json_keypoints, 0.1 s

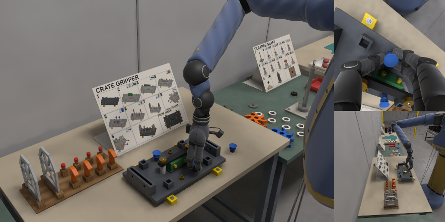R 503 -230 70, 2 7 -100, 0 100 7, 12, tips 0 -18 176, 15 16 177, -15 17 177. Base. Camera 273 826 919, 27 -82 -50, -95 -32 1
{"arm": {"points": [500.9, -239.2, 190.1, 503.0, -246.6, 69.3, 503.0, -214.3, 71.6], "thumb": [0.0, -18.4, 175.6], "index": [15.2, 16.2, 177.1], "middle": [-15.2, 16.7, 177.5]}, "base": [0.0, 0.0, 0.000]}

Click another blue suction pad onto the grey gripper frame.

{"arm": {"points": [501.5, -238.5, 191.6, 503.8, -239.6, 71.2, 503.8, -219.6, 72.7], "thumb": [0.0, -7.4, 170.7], "index": [15.2, 8.3, 174.3], "middle": [-15.2, 6.9, 173.6]}, "base": [0.1, 0.0, 0.000]}
